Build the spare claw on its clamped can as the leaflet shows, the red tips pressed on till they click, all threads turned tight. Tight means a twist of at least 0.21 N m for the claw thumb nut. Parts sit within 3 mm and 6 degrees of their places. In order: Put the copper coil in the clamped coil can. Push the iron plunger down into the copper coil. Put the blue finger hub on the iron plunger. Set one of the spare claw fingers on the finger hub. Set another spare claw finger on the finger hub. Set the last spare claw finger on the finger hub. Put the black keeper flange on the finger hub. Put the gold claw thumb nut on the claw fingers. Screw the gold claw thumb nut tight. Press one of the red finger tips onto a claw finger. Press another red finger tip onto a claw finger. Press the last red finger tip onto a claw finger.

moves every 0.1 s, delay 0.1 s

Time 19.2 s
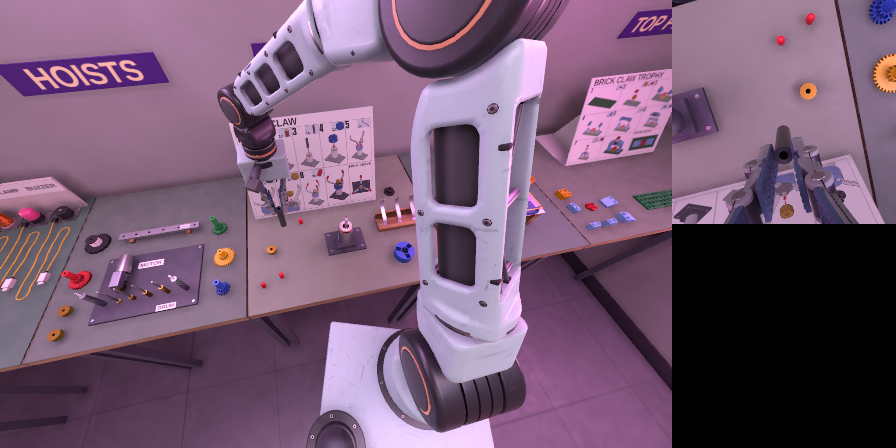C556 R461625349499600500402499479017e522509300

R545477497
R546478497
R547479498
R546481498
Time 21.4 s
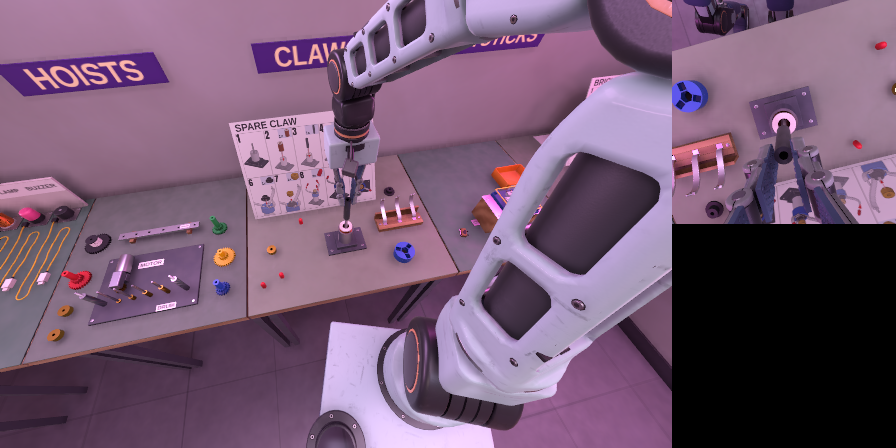C556 R506613347500600500402500479017e535499277

hold
R500504500
R500510500
R500519500
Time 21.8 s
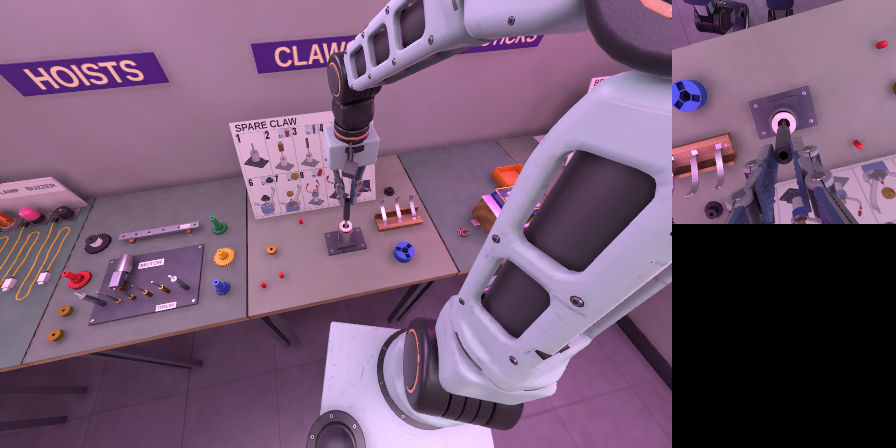C556 R506614347500600500402500479017e535499277

R500527500
R500534500
R500533500
R500536500e505510525
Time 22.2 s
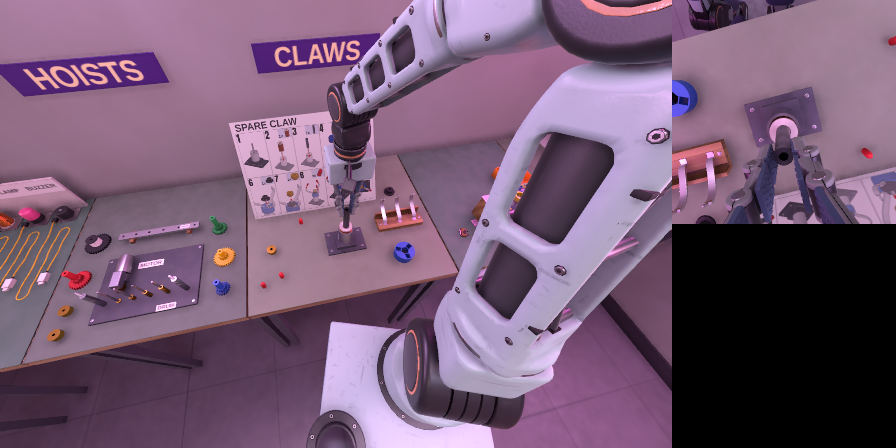C556 R506625348500600500402500479017e536501285

R500543500
R500537499499501500500
R500530498
R500521498
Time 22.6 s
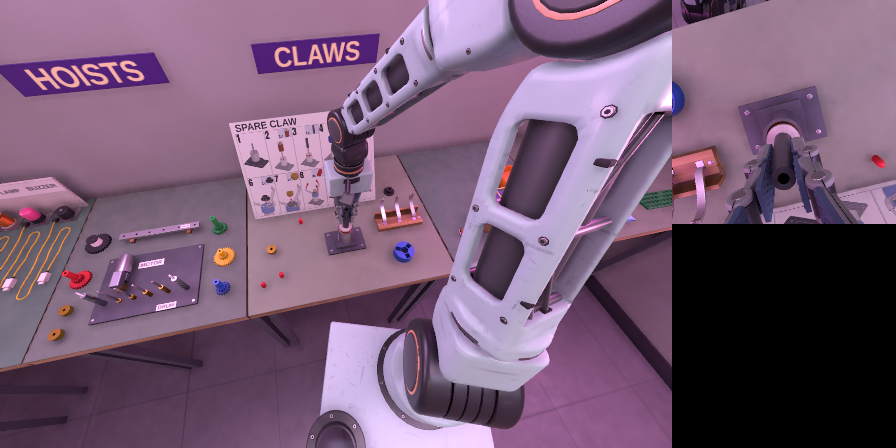C556 R506636348500600500402500480017e537504293

R500500501500500500500
hold
R499500501
hold
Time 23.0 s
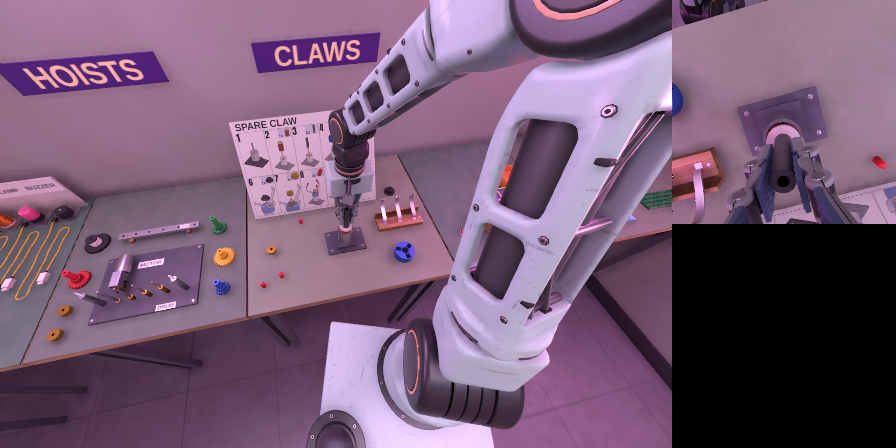C556 R506635348500600500402500480017e537504292

hold
R499500501500500500511
hold
hold
hold
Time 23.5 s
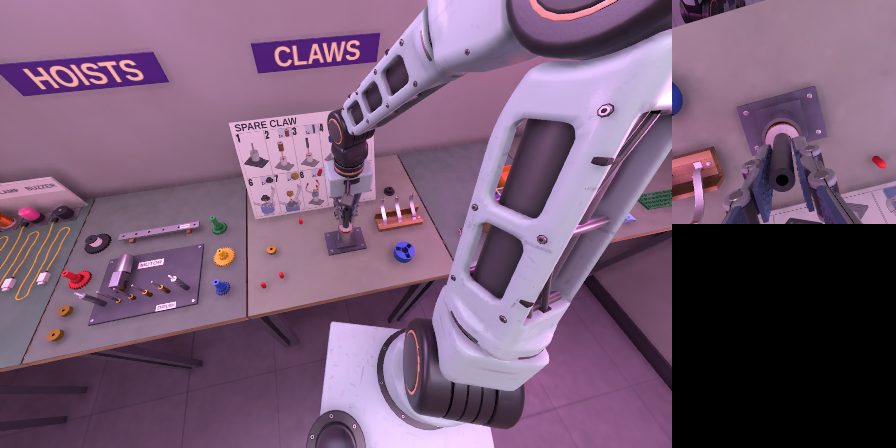C556 R506636348500600500402500480026e537505293

hold
R501495500
R501489499
R500480498
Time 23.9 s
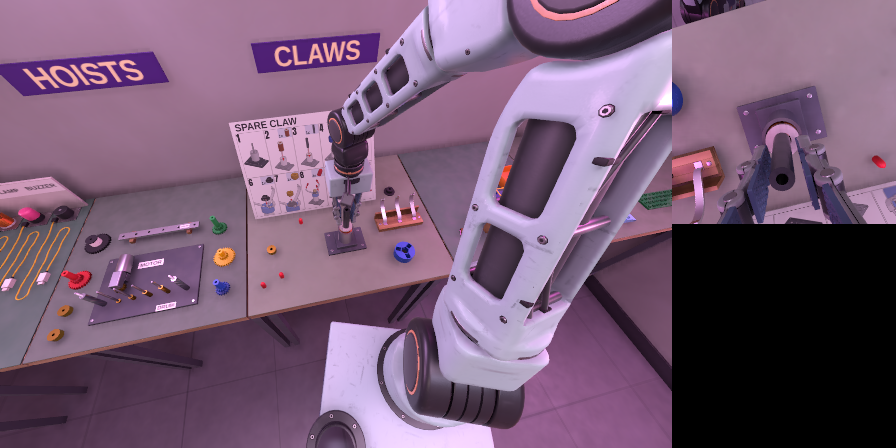C556 R506635348500600500402500480028e537504292

R500475498
R501478498
R501486498499500500500
R500493500
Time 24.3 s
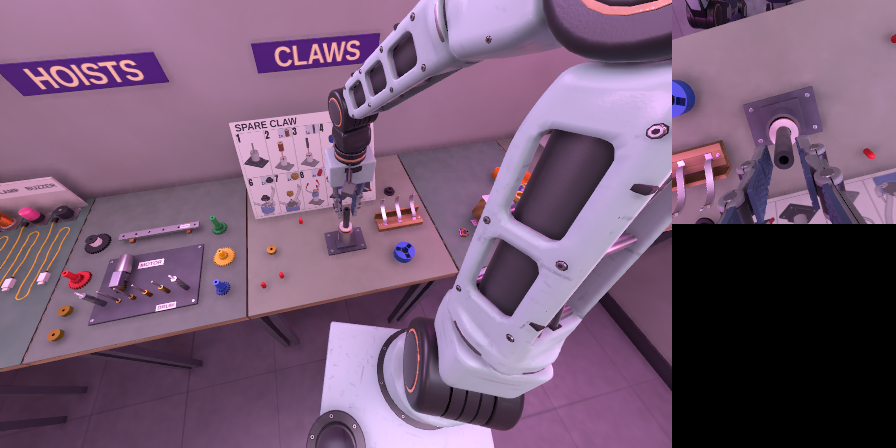C556 R506626347500600500402500480028e537501285

hold
hold
hold
R500501499500500500480
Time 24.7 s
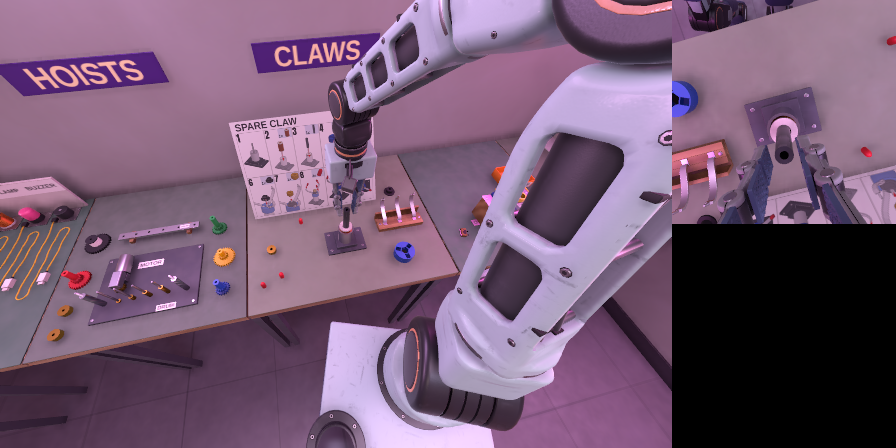C556 R506624347500600499402500480028e537501284

hold
R500500500
hold
hold
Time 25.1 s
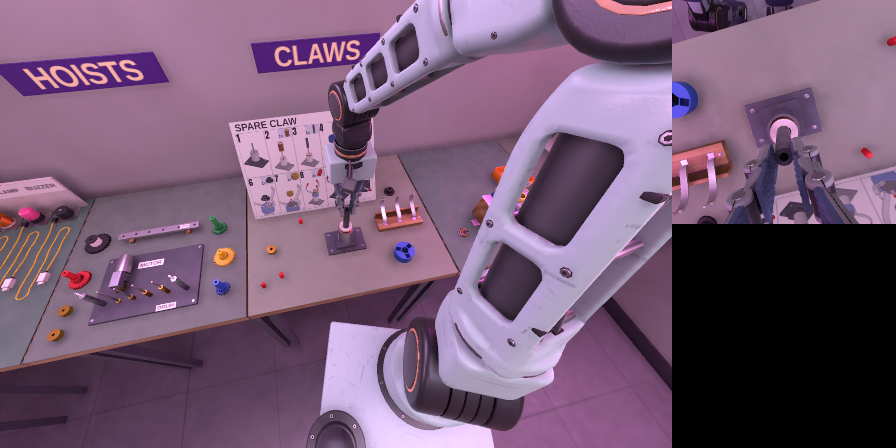C556 R506624347500600499402500480017e537501284

hold
hold
hold
R500498500501500500500
R500497500502500501500
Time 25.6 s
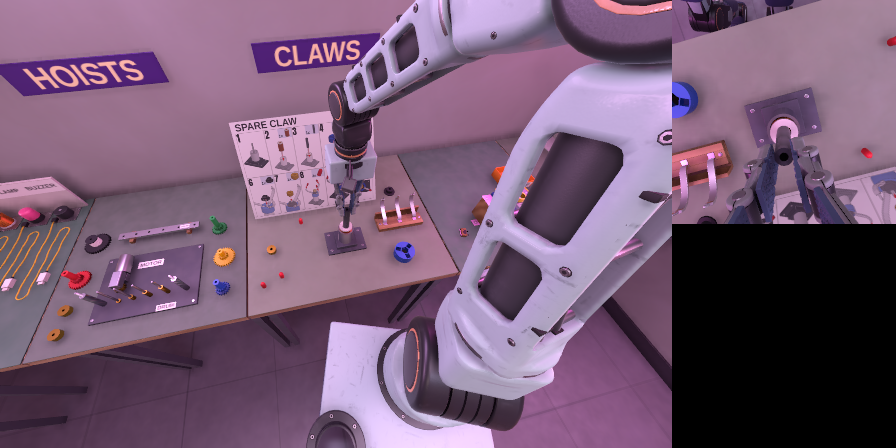C556 R506624347500600499402500480017e537501284

R501498499503500502500
R501499499503500502500
R501501500
R500503500
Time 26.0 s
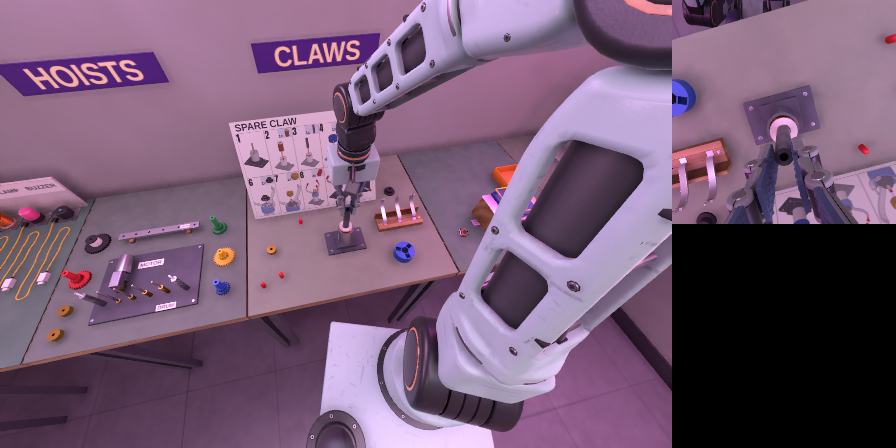C556 R507623346498600503402498480017e536500280

R500504500
R500504500
hold
hold
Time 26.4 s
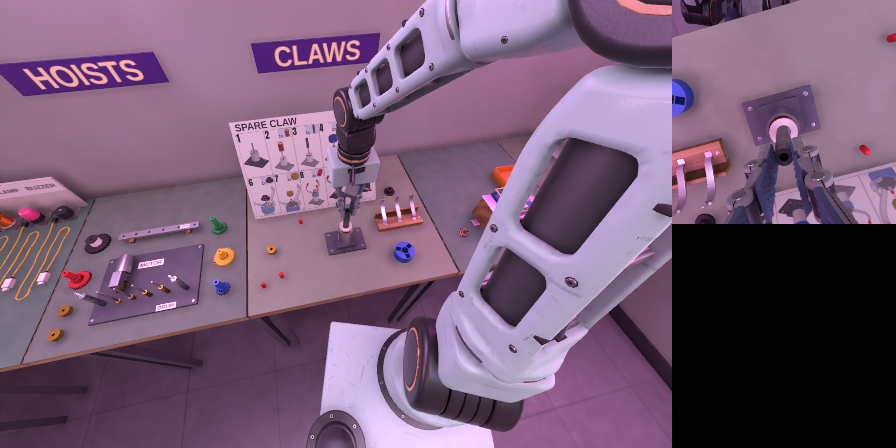C556 R507625346498600503402498480017e537500281

hold
R499504500498500499500
R499509501497500498500
R499516501497500498500
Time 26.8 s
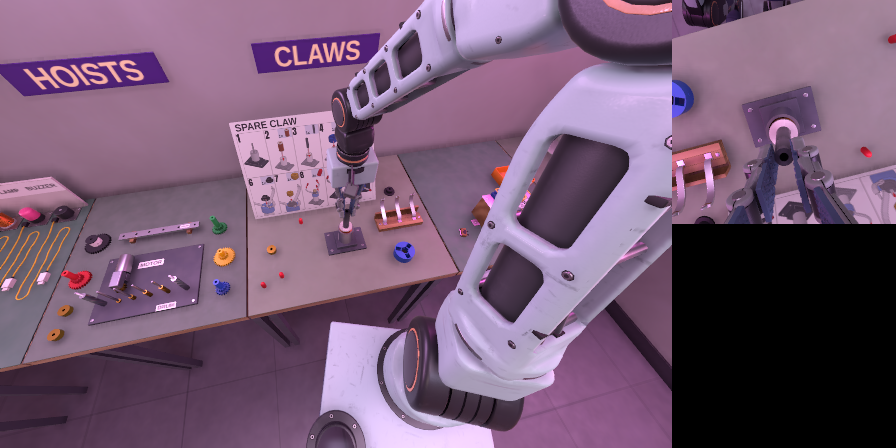C556 R506626347499600501402499480017e537501283

R499521500
R500524500
R500524500
R500518500
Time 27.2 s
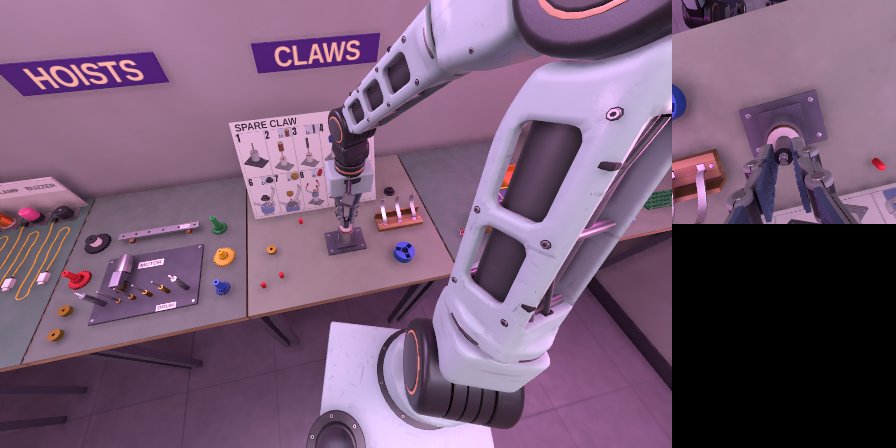C556 R506636347500600499402500480017e537504291

R500511500
R500505500
hold
hold
R500501500500500500513
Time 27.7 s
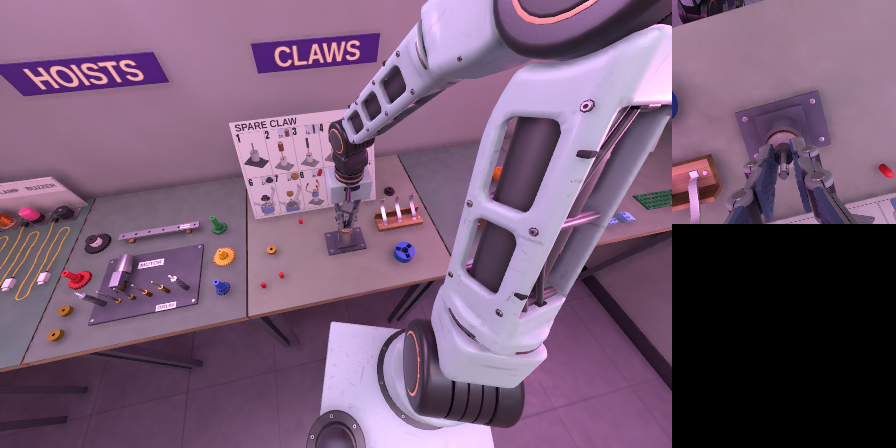C556 R506640347500600499402500480017e536506295

hold
hold
hold
hold
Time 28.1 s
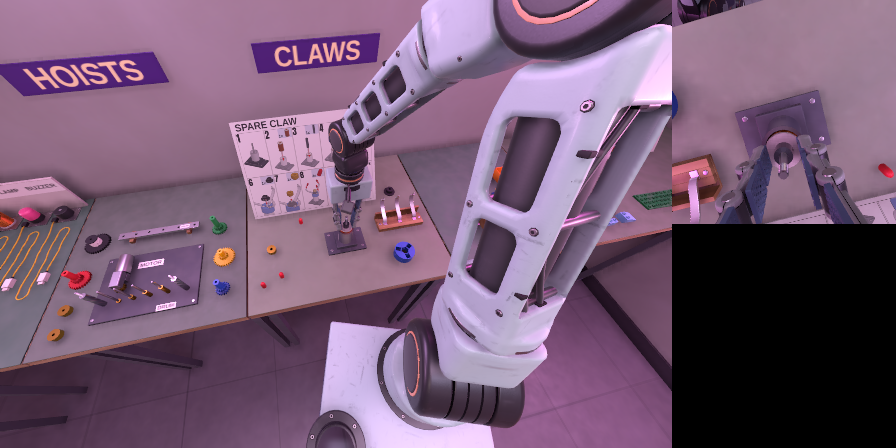C556 R506640347500600500402500480030e536506295

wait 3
R500494500
R500486500
R500473500
R501465499
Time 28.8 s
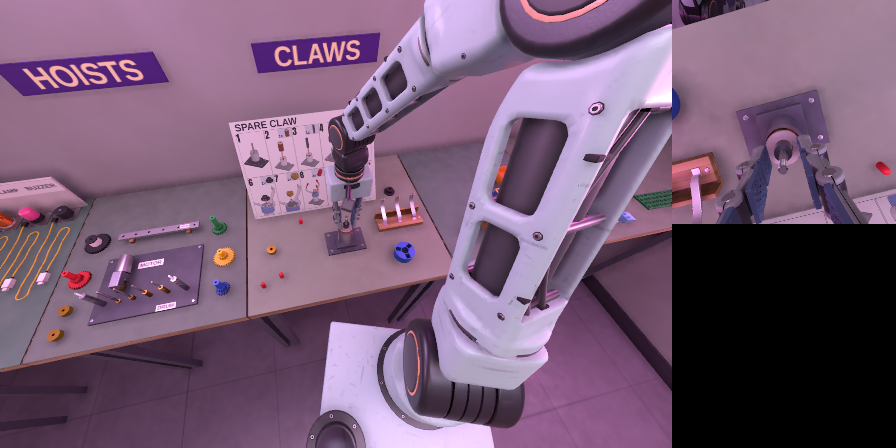C556 R506638347500600499402500480030e537505293

R500476499
R500492500e492497492
Re488499497
Re489499497
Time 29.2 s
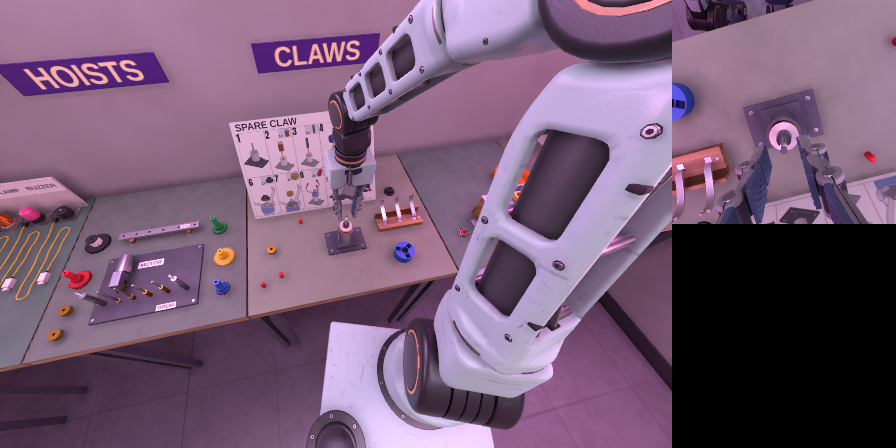C556 R507627346500600500402500480030e535502285

Re490499497
R500500500
Re491500497
R501500500500500500540e489500496
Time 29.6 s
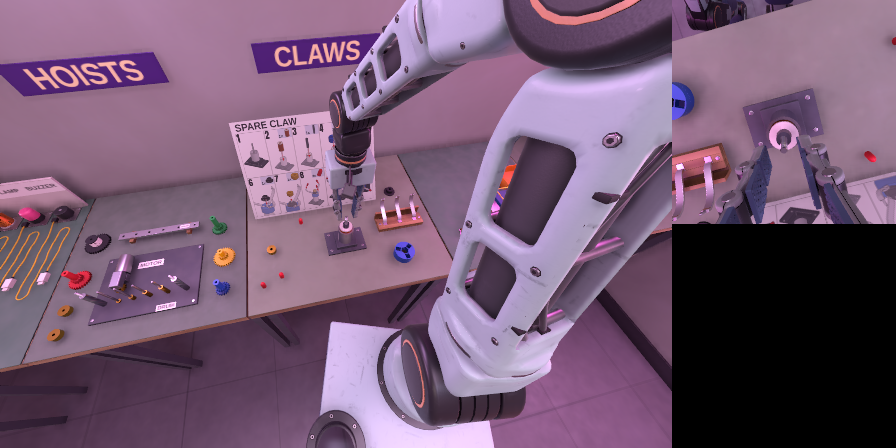C556 R506628346500600499402500480030e531501284

R500485499500500500540e495496487
R502462497500500500540
R505448494500500500540
R508447491500500500532
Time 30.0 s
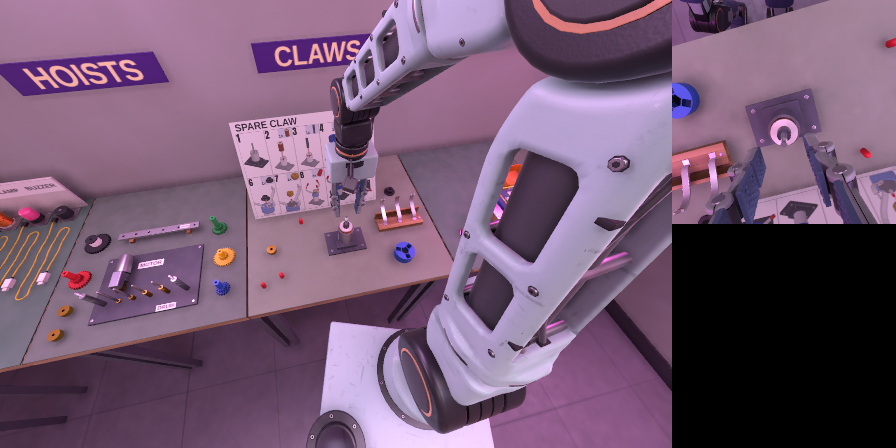C556 R507623346500600499402500480042e530500277

R510457487
R514472483
R518491479
R521509474
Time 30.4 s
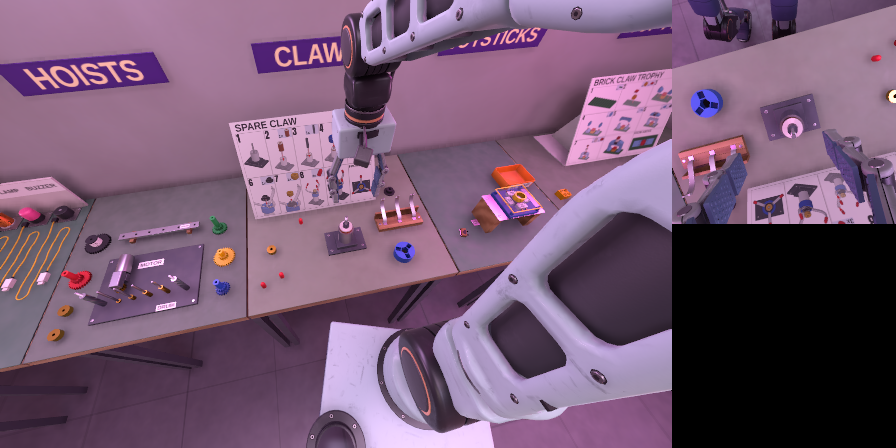C556 R511601341499600500402500480080e534497263

R526523474
R532532477
R537536486
R540536496
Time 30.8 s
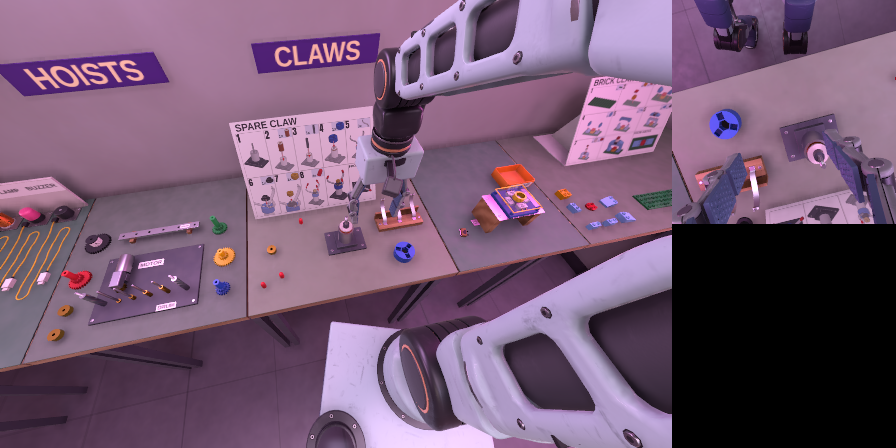C556 R523610330499600500402499480080e536497254

R541536505
R540536512500500499500
R536540514
R531544514e498510551
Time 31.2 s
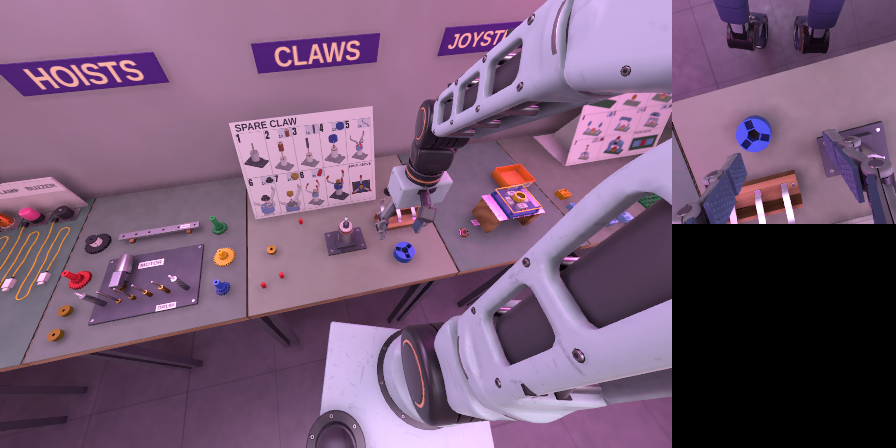C556 R540626331499600499402499480080e536497266

R522545510e498513551
R513544507
R507536504
R502524502
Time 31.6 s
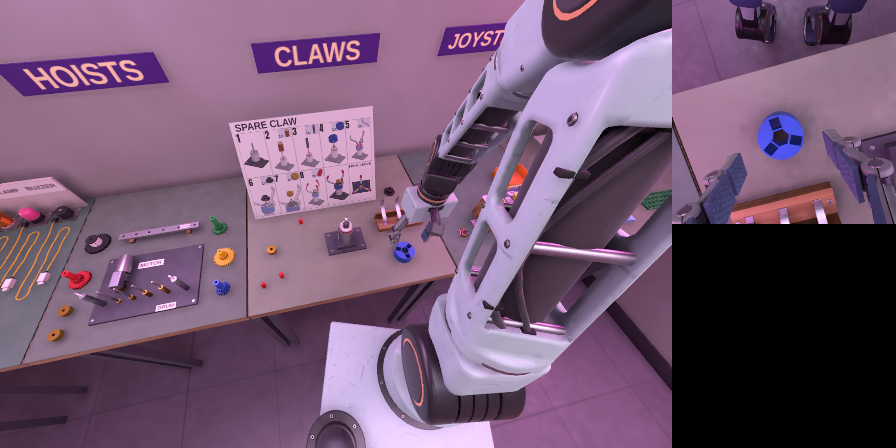C556 R550643334499600499402499480080e536502288

R500512500501500499500
R500504500
hold
hold
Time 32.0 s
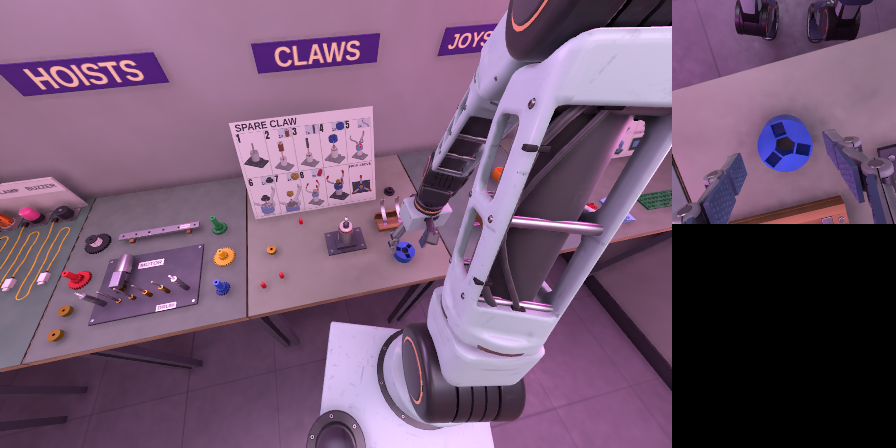C556 R551652335500600499402500480080e537505294

R500500500
R499504500
R499508500
R500514500
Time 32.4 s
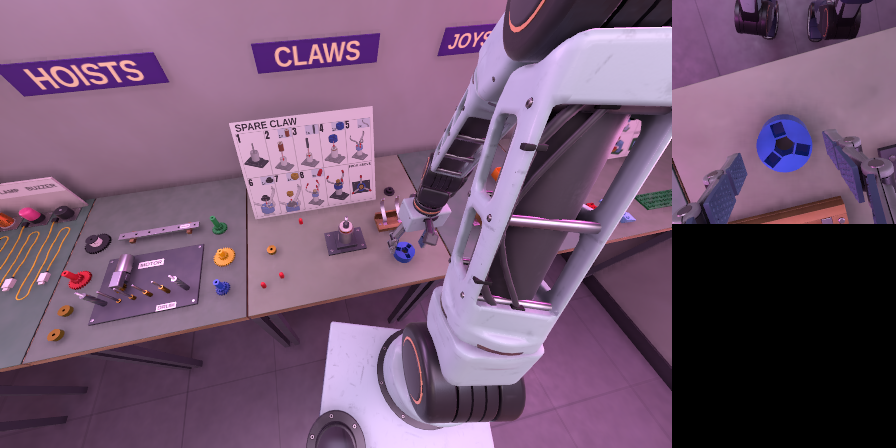C556 R550652335500600500402500480080e537506295

R500518499
R499517500
R500511500
R500505500
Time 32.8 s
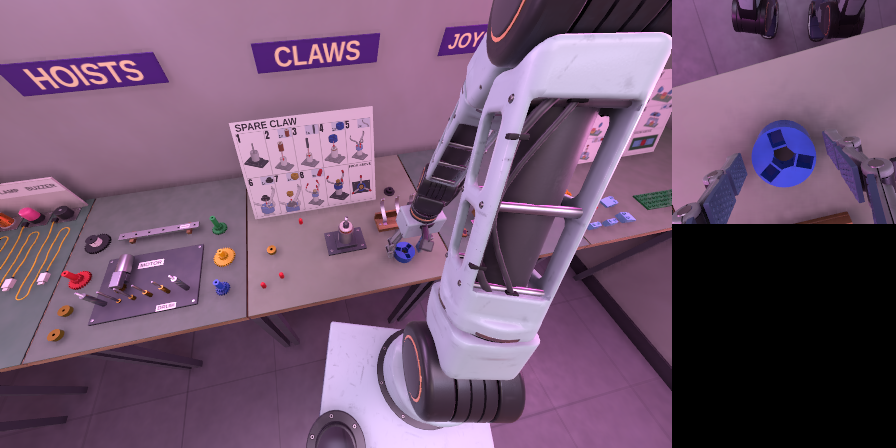C556 R550660335500600499402500480080e538509301

hold
hold
R500500500500500500468
hold
hold
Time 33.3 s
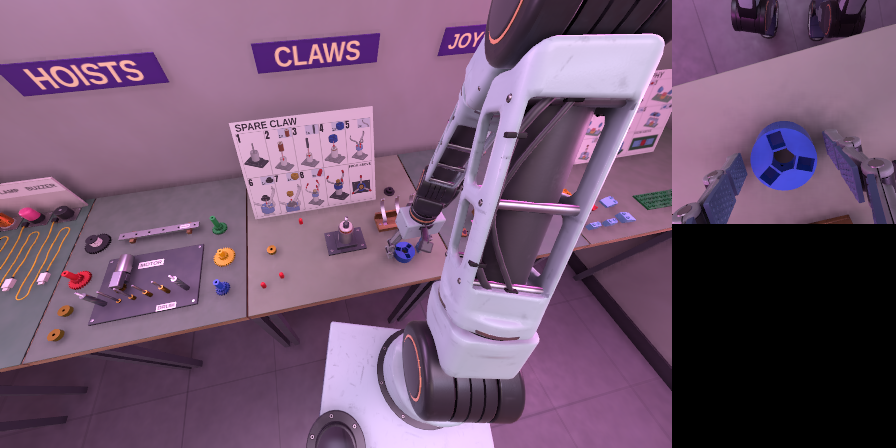C556 R550660335500600500402500480080e539510302

hold
hold
hold
hold
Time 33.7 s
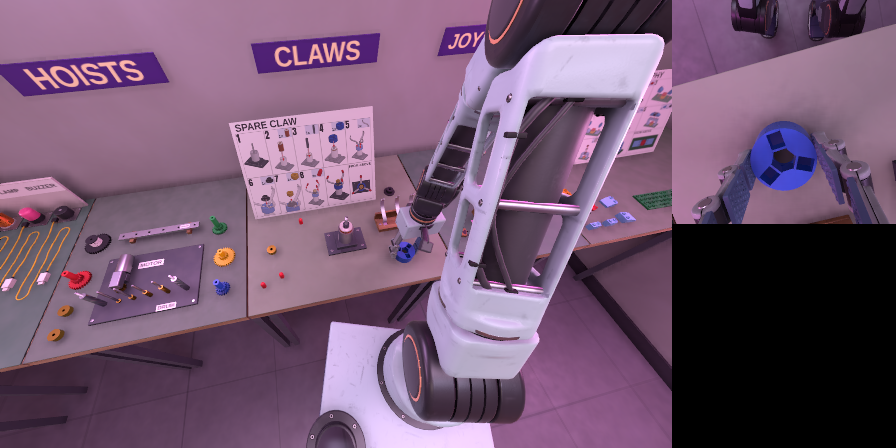C556 R550661335500600500402500480058e539510302

hold
R500494500500499500500
R499486500500497500500
R495475501500492500500
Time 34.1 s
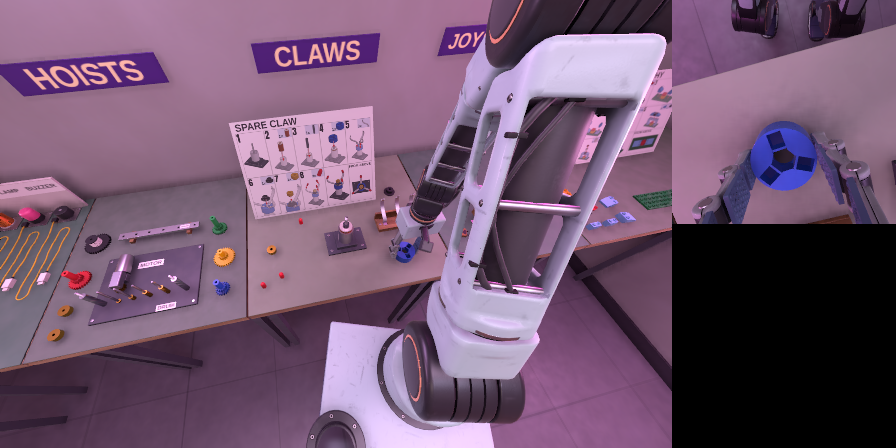C556 R550660335500600500402500479057e538509301

R490465502500487500500
R481459505500482500500
R472458507499478500500
R465461509499475500500
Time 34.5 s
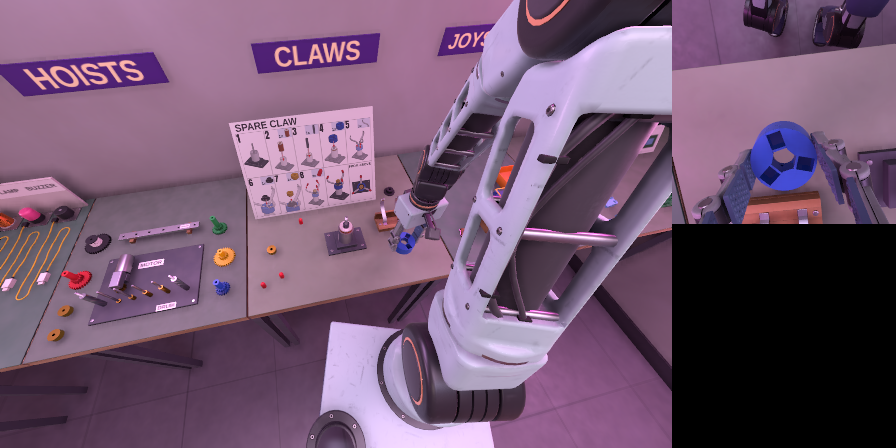C556 R546646336500600500408500462057e536503288

R460465510500473501500
R456469512500473501500
R454473512500474500500
R454477512500476500500
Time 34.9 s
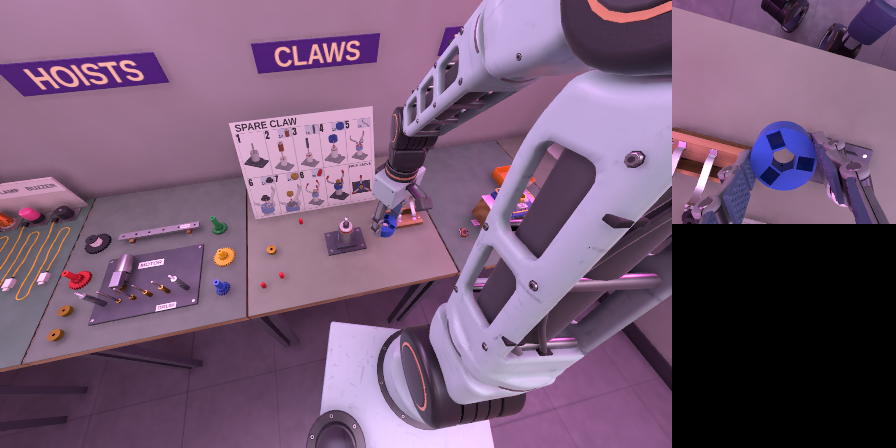C556 R532631340500600500426500433057e533499277

R456481511500479501500
R463489509500484501500
R472497507500489501500
R484505505500494501500
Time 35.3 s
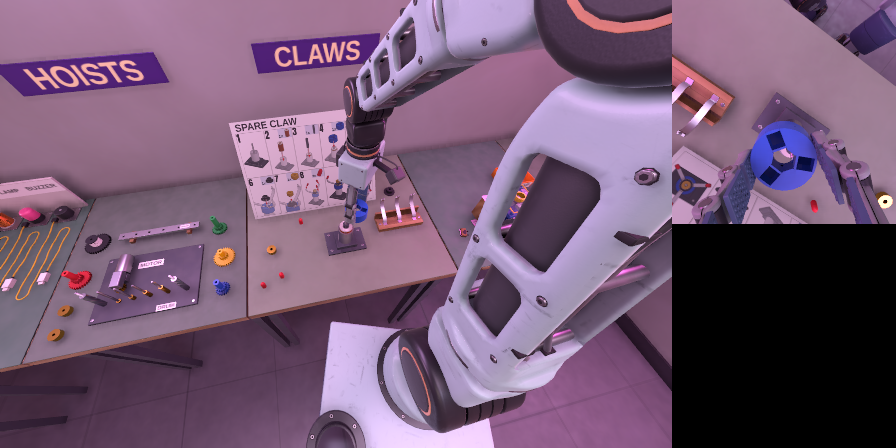C556 R511622345500600500455500410057e530499277

R494508502500497501500
R499506500
R500502500
hold
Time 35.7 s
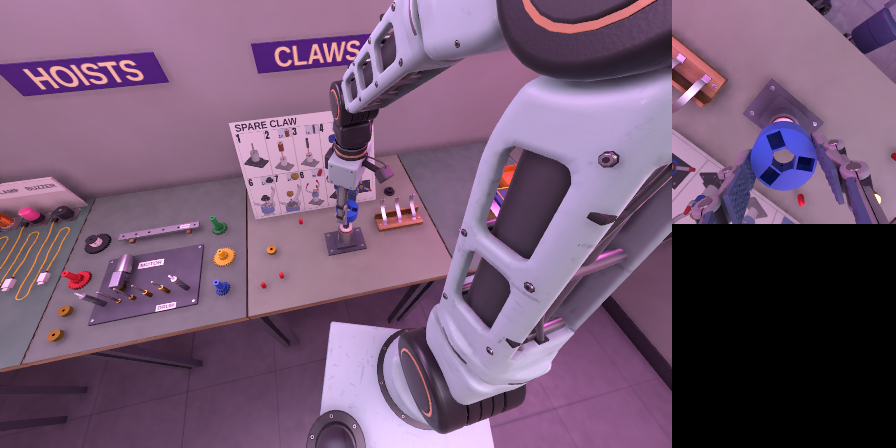C556 R506624346500600500461499408057e529500280

hold
R500504500
R500508500
R500511500
